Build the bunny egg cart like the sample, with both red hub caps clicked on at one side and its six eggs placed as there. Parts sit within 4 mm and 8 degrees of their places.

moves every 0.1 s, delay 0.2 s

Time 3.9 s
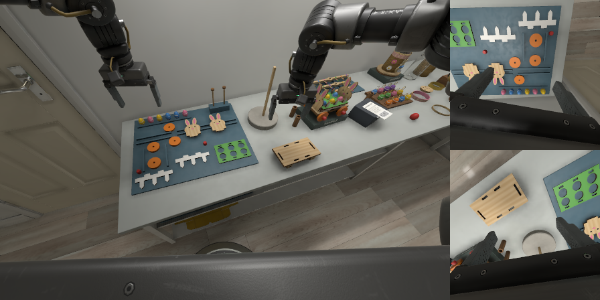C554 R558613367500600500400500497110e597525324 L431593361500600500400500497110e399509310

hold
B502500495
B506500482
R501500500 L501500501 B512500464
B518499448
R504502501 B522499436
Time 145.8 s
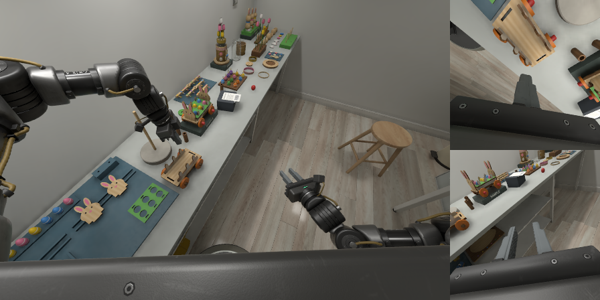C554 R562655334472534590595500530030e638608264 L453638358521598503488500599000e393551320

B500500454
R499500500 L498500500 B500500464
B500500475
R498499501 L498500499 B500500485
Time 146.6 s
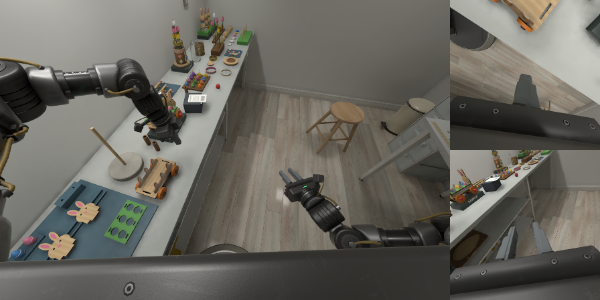C554 R562654334472534590595500530030e638608265 L453638357521598503488500599000e393551319

hold
L489507487499493501526
L477516474498486502500
L465524461497480503500
L460526457497478503500
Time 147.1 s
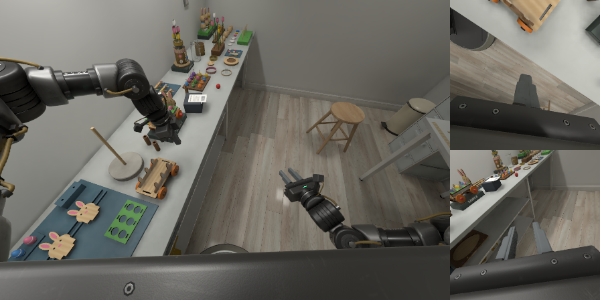C554 R561655334472534590595500530030e637608265 L450639355520598503483500599009e388553317

L458527453497476503500
L459527453497475503500e463515470
L459528453497476504500
L459528453496476504500
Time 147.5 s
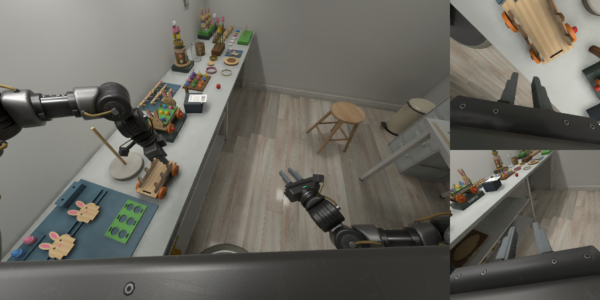C554 R562654334472534590595500530030e638608265 L436649338515599505455502589026e374560307

L459528453496476504500
L459528453497476503500
L459527454497476503500
L458528453497475504500
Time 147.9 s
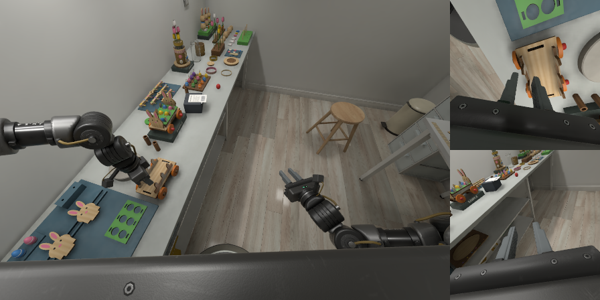C554 R562655334472534590595500530030e638608265 L420660320508600504428503570026e363566294

L459527454496476504500e477508463
L462527455497478503500
L470525465498483502500
L480523476498488502500
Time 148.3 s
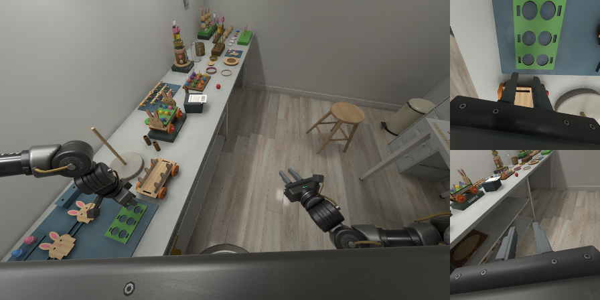C554 R562655334472534590595500530030e638608265 L404671302503600502410502543026e353570279

L490515490
hold
hold
hold
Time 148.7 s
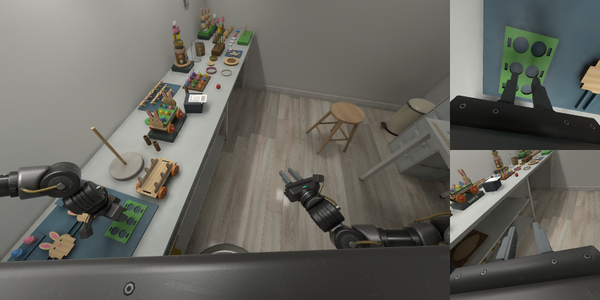C554 R562654334472534590595500530030e638608265 L397679294500600500405500530026e351573274

hold
hold
hold
L501500501
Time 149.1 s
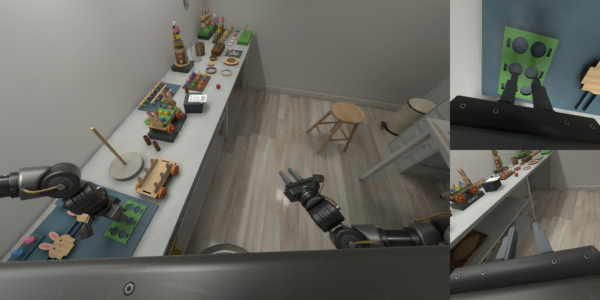C554 R562654334472534590595500530030e638608265 L397678294500600500405500530026e351573274

hold
L501500500
hold
hold
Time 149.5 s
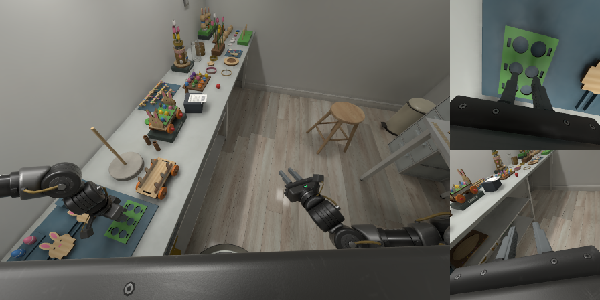C554 R562655334472534590595500530030e638608265 L397678294500600500405500530026e351573274

L501511499
L502521498
L502527498
L500522500
L500514500
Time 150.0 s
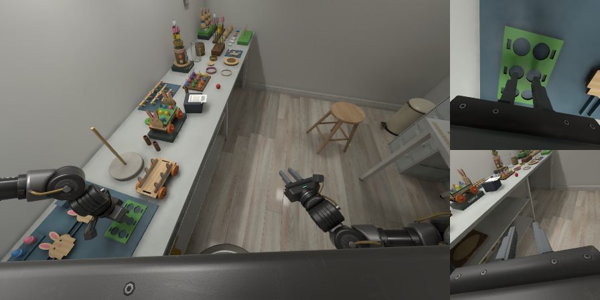C554 R562655334472534590595500530030e638608265 L398685294500600499405500530026e353577275

hold
hold
hold
hold
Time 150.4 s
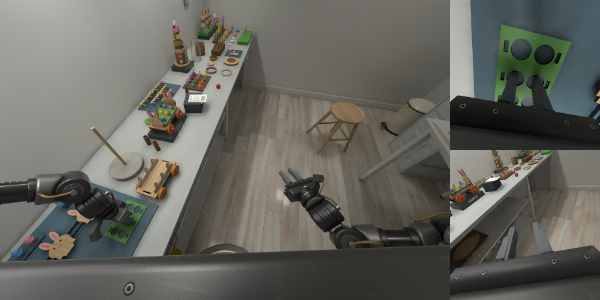C554 R562655334472534590595500530030e638608265 L398688294500600500405500530026e354579275

L500500500500499500474
hold
hold
hold
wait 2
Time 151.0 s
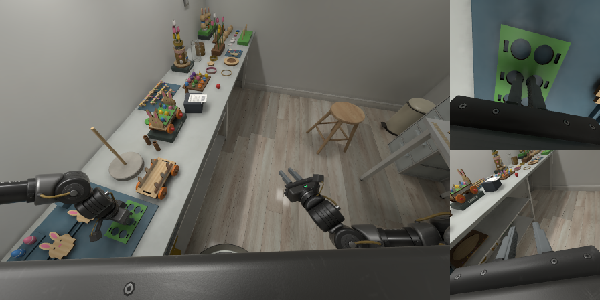C554 R562655334472534590595500530030e638608265 L398688294500600500404500529010e354579275

L500497500
L501483502
L502467506e495480502
L507454515
L513451525
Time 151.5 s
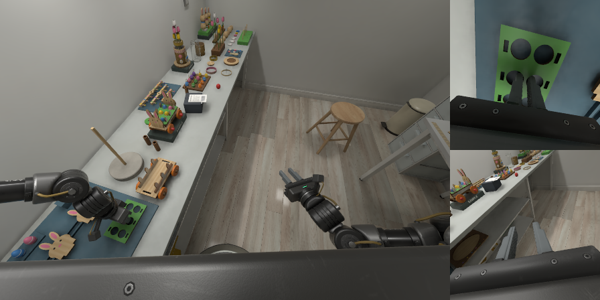C554 R562654334472534590595500530030e638608265 L399683295501600500404501529010e353575275

L518451535
L520457541
L523469547
L526481552500501500500e528488542
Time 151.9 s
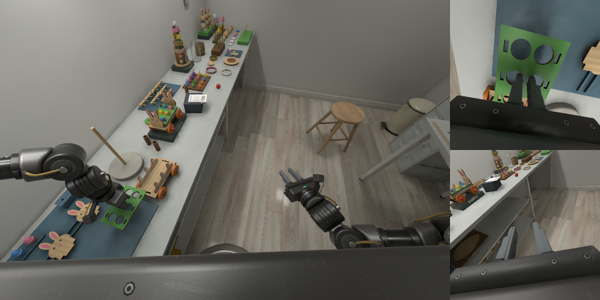C554 R562654334472534590595500530030e638608265 L404664306501600500404501529010e355566284

L528489555e534491544
L528493557
L527497555
L524501548501500501500
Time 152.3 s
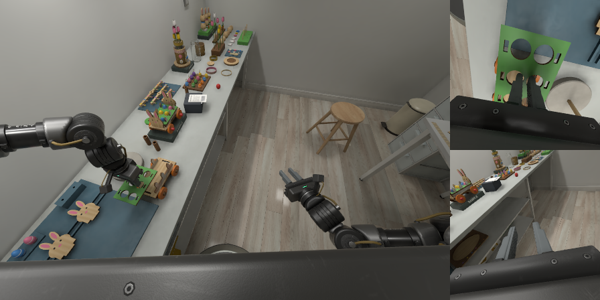C554 R562654334472534590595500530030e638608265 L414659327501600499405501530010e367563300

L516510532
L508518515
L502516504
hold
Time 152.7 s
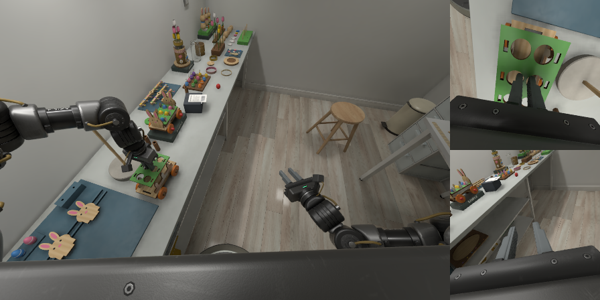C554 R561655334472534590595500530030e638608265 L421662341500600500405500530010e378565309

hold
hold
hold
L498502500499500500500
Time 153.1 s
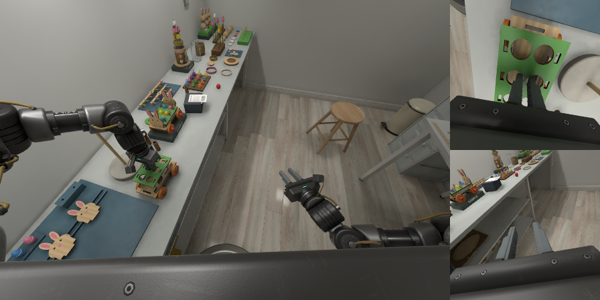C554 R562654334472534590595500530030e638608265 L422664341500600500405500530010e378567309

L496505501499500499500
L497505501
L499503501
L500501500
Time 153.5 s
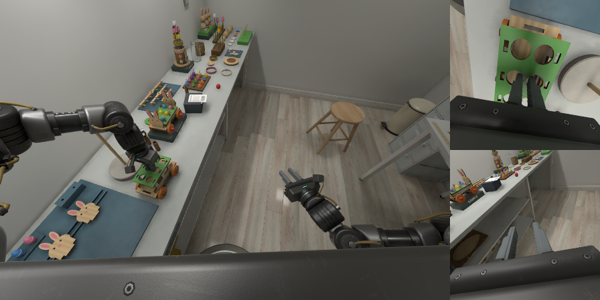C554 R562654334472534590595500530030e638608265 L421665341501600499405501530010e378567309

hold
hold
hold
hold
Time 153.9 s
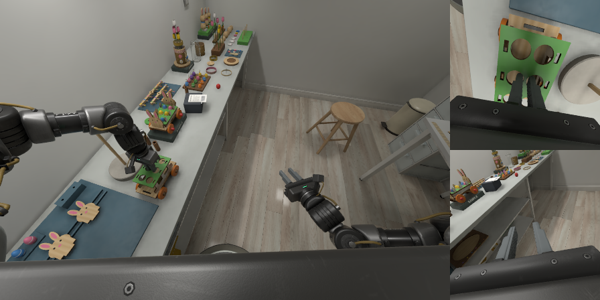C554 R562654334472534590595500530030e638608265 L421665341501600499405501530010e378568309

hold
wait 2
L500501500
hold
L501501500
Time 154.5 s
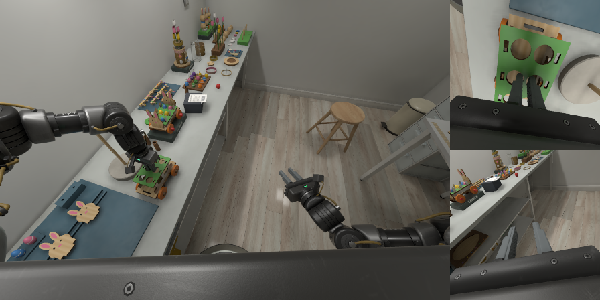C554 R562654334472534590595500530030e638608265 L420665341501600499405501530010e378568309

L503500499
L504501499
L504501498
L503501498
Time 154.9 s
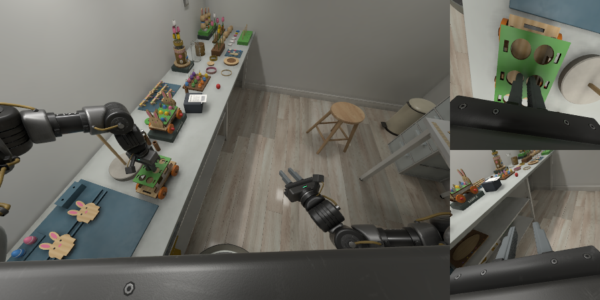C554 R562654334472534590595500530030e638608265 L421665341500600500405501530010e379568309

L503500499
L503500499
hold
L502501499
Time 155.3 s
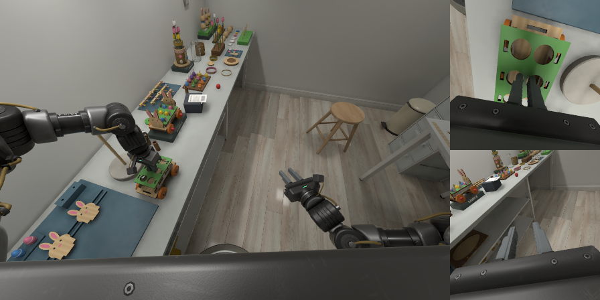C554 R562654334472534590595500530030e638608265 L422665341500600499405500530010e379568310

hold
L502501500
L501500500
hold
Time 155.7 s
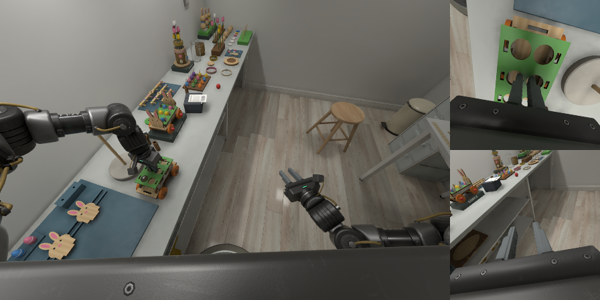C554 R562654334472534590595500530030e638608265 L423666341500600499405501530010e379568310

hold
L500500499
L499501498
hold
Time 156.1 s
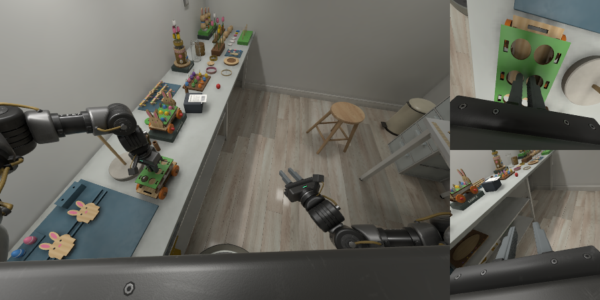C554 R562654334472534590595500530030e638608265 L423666341500600499405501530010e379569310

L499502499
L499503500
L498504500
L497504501
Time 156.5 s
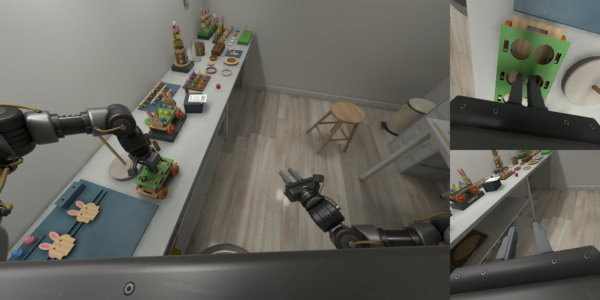C554 R562654334472534590595500530030e638608265 L423666340501600499405501530010e379569309

L497504501
L498505500
L498506500
L499506500
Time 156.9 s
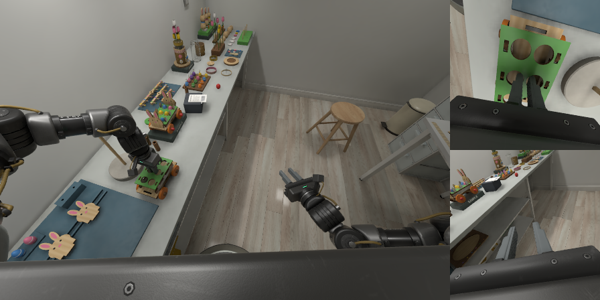C554 R562654334472534590595500530030e638608265 L422668340501600499405501530010e379570309

L500506501
L500506500
L500506500
L500506499
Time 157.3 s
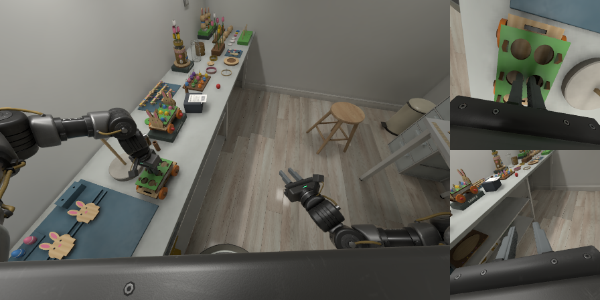C554 R562654334472534590595500530030e638608265 L422671341501600499405501530010e379572309

L500507500
L500506500
L500504500
hold
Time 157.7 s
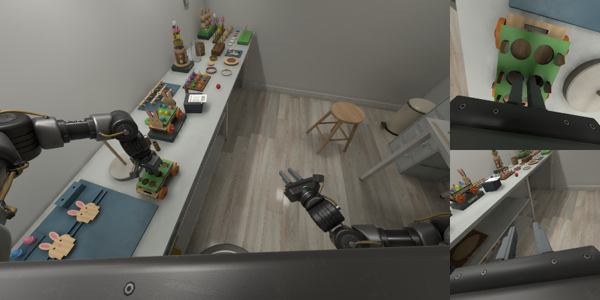C554 R562654334472534590595500530030e638608265 L422673341500600499405501530010e380573309

hold
hold
hold
L500500500500500500514
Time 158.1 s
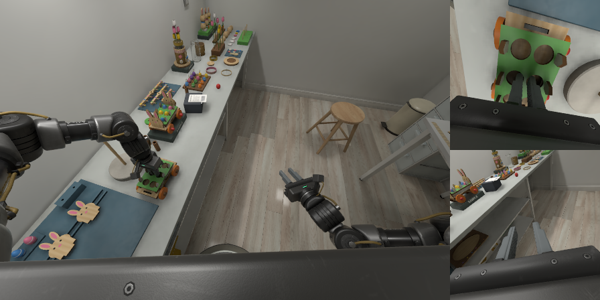C554 R562654334472534590595500530030e638608265 L422674341501600500405501530010e380573309

hold
hold
hold
L500493500
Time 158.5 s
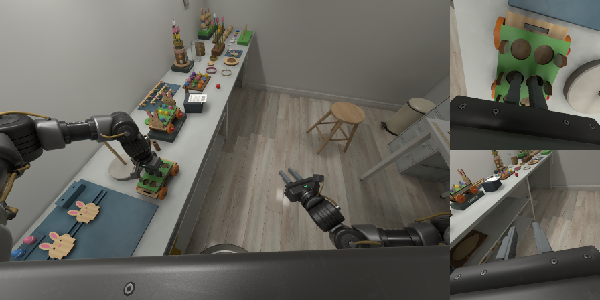C554 R562654334472534590595500530030e638608265 L422674341501600500405501530024e380573309

L500477500
L494465496
L480465487
L463476477e466481474
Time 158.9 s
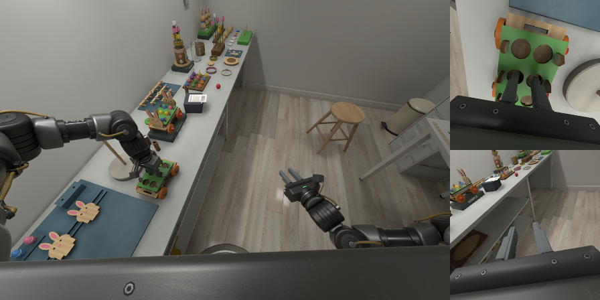C554 R562654334472534590595500530030e638608265 L422669340501600500405501530024e378569308

L448489469e458486462
L440499463e455492452
L438504462e457495447
L438506462
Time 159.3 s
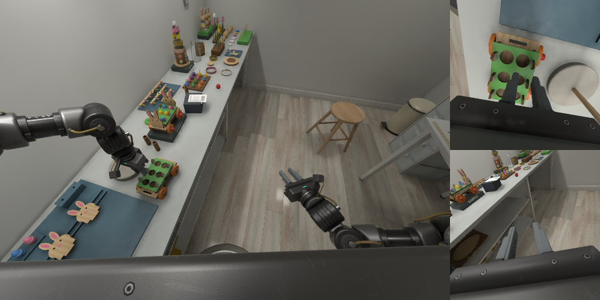C554 R562654334472534590595500530030e638608265 L407660331500600500405500530024e362563295

L439506462
L439506462
L438506462
L438507462
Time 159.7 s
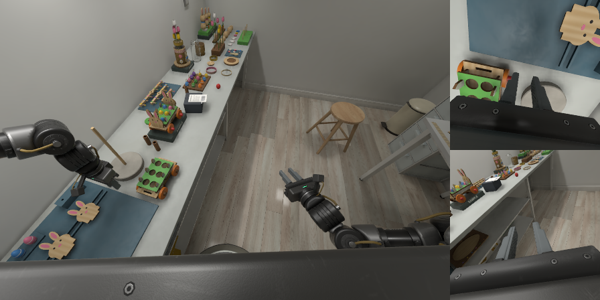C554 R562654334472534590595500530030e638608265 L383662317501600500405501530024e349562273

L437506462
L438506461
L439506463
L438507462
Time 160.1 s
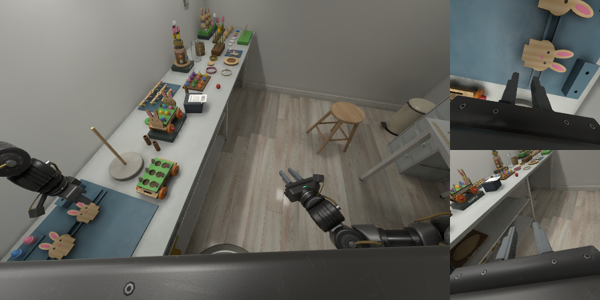C554 R562654334472534590595500530030e638608265 L359665302501600500405501530024e343560253

L438506462
L438506462
L439506463
L445508467
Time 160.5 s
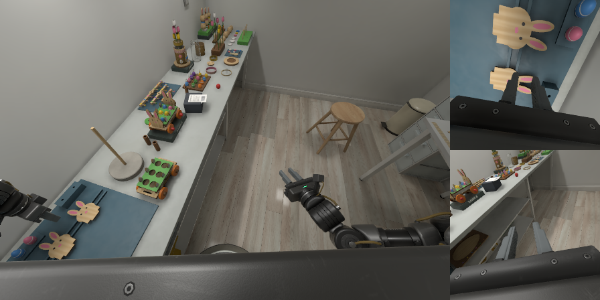C554 R562654334472534590595500530030e638608265 L335667287501600500405501530024e341558240

L459512475
L475513485501500501500
L489508493
L496502498
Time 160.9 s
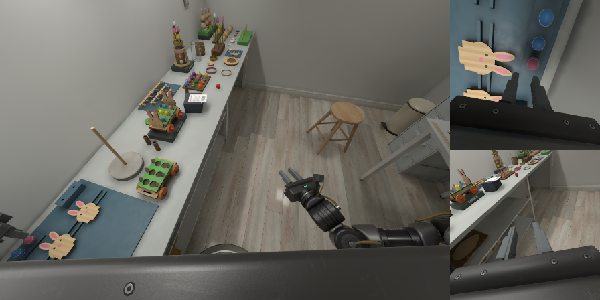C554 R562654335472534590595500530030e638608265 L316671276501600500405501530024e341559238

hold
hold
L501500500500500500516
hold
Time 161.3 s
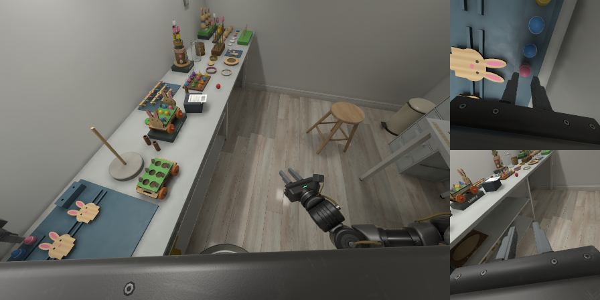C554 R562654334472534590595500530030e638608265 L314673274500600500405500530024e341559238

hold
hold
L500501500
L500510501
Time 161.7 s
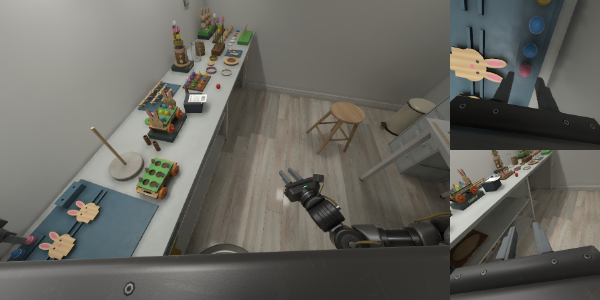C554 R562654334472534590595500530030e638608265 L314673274500600500405500530040e341559238

L500521501
L500526501
L500523500e502510517
L500514500
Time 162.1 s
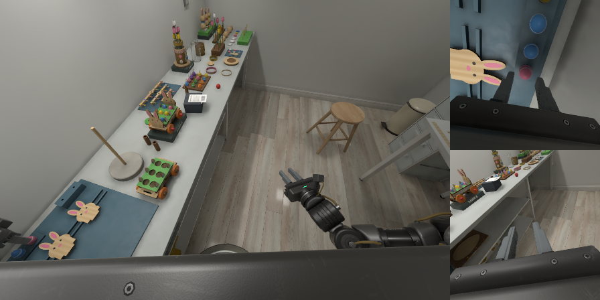C554 R562654334472534590595500530030e638608265 L314679275500600500405500530040e341562242

hold
hold
hold
L500500500
